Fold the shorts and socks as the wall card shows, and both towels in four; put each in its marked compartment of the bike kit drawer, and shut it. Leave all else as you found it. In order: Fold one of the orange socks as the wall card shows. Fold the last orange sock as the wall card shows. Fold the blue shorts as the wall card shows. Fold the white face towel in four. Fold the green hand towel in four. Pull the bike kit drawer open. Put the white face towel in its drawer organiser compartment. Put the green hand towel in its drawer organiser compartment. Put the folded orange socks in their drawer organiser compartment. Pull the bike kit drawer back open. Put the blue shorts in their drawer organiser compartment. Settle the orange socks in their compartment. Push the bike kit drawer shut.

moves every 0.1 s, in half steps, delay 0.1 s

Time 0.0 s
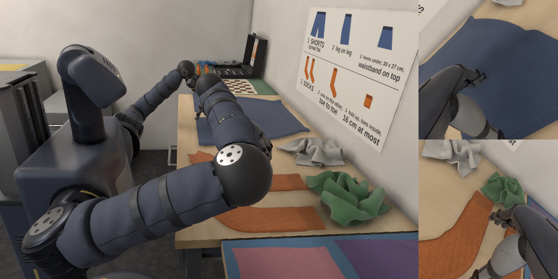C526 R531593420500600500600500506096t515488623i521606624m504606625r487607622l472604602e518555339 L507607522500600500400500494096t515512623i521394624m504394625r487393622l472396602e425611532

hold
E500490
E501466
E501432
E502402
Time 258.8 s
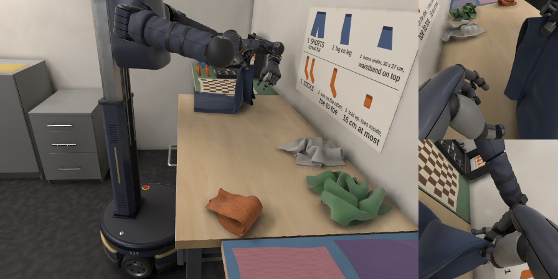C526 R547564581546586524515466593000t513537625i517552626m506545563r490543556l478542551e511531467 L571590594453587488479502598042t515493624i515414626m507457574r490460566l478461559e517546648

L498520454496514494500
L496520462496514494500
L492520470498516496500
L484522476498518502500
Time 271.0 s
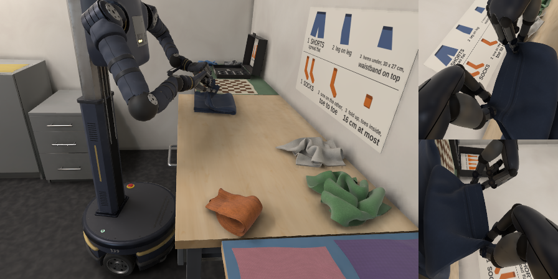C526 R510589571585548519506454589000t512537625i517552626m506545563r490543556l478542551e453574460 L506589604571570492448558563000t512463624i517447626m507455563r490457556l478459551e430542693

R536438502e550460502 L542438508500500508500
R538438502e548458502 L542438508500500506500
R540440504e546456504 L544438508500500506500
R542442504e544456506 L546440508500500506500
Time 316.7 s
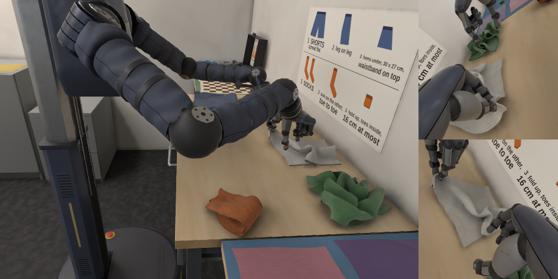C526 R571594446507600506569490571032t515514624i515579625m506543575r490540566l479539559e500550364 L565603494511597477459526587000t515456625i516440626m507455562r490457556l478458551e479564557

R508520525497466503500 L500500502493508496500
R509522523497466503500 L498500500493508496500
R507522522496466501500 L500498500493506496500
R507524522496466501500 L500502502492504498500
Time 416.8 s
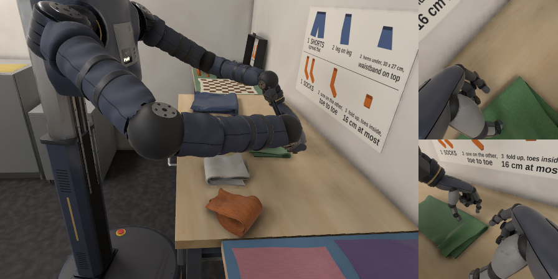C526 R558591440474571566590494543057t515498624i515596625m507543574r490541566l479539559e484546355 L575610481487598488403489521032t515486624i515420625m506456574r490460566l479461559e501556551

R500498500 L500524500
L500508500
hold
hold
Li500500501
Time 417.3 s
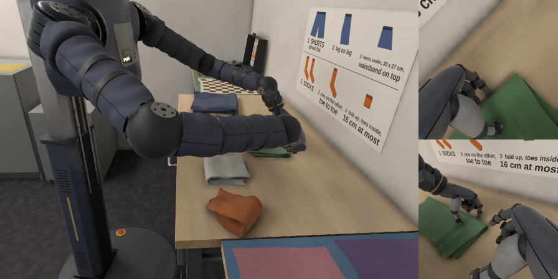C526 R558591440474570566590494542057t515498624i515596625m507543574r490541566l479539559e484546354 L575614480487598488403490522032t515486624i515421625m506456574r490460566l479461559e501558549

Lt500497500i500503501
L498502500t500495500i500505500
L496502500i500506500
L496504502t500496500i500506500
L496502502t500496500i500505500
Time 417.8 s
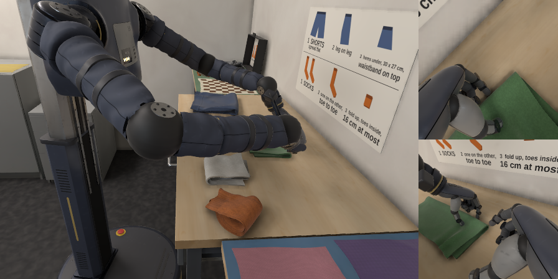C526 R558591440474570566590494542057t515498624i515596625m507543574r490541566l479539559e484546354 L574614480487599488403490522026t515482624i515426626m506457574r490460566l479461559e501558550

L494502502t500496500i500506500
Lt500496500i500506500
L496502500t500496500i500506500
L496502500t500495500i500507500
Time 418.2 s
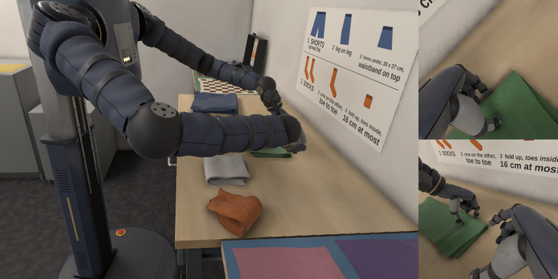C526 R558591440474570566590494542057t515498624i515596625m507543574r490541566l479539559e484546354 L573614481487598488403490522020t515479625i515431626m506457574r490460566l479461559e500558550

L496504502t500495500i500507500
L496504502t500495500i501507500
L496502500t500494500i501507500
L496504500t500494500i501507500
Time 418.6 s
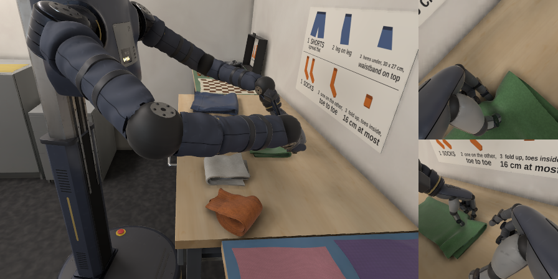C526 R558591440474570566590494542057t515498624i515596625m507543574r490541566l479539559e484546354 L572614481487598488403490521012t516475625i516439626m506457574r490460566l479461559e500558551

L496504500t500494499i501507499
L496504500t500493499i501508499
Lt500493500i501507499
L498504500t500499500i501507499
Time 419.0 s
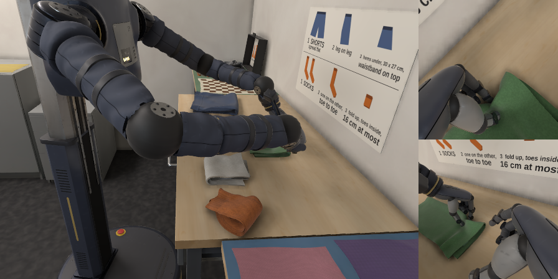C526 R558591440474570566590494542057t515498624i515596625m507543574r490541566l479539559e484546354 L572614481487598488403490521005t515471625i516445626m506457574r490460566l479461559e499558551

Lt500494499i501507498
L498506500t501482494i503518493m500500498r500500498l500499499
Lt502472490i505527487m500500497r500500497l501500497
Lt503468487i506530484m500500497
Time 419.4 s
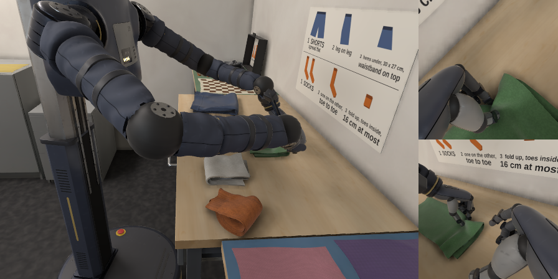C526 R558591440474570566590494542057t515498624i515596625m507543574r490541566l479539559e484546354 L571614481487598488403490521001t515469625i517450625m506456573r490460565l479461559e499558552

Lt503468487i506529484m500500497r500500497l501500497
Lm500500497r500500497
Lt503468487i506529483m500500497l500500498
Lm500500497r500500497l500500498
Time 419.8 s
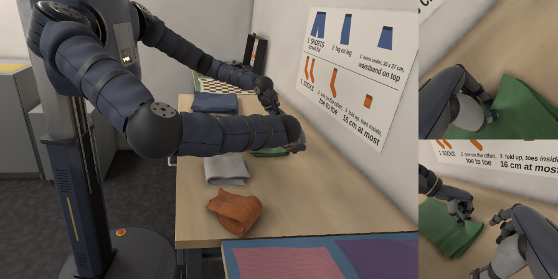C526 R558591440474570566590494542057t515498624i515596625m507543574r490541566l479539559e484546354 L571614481487598488403490521000t516468624i517451625m506456569r490460561l479461555e499558552

Lm500500497l500499498
Lm500500497r500499497l500499498
L500504500m500500497l500499498
R502500502502502502500 L500494500m500499498r500499498
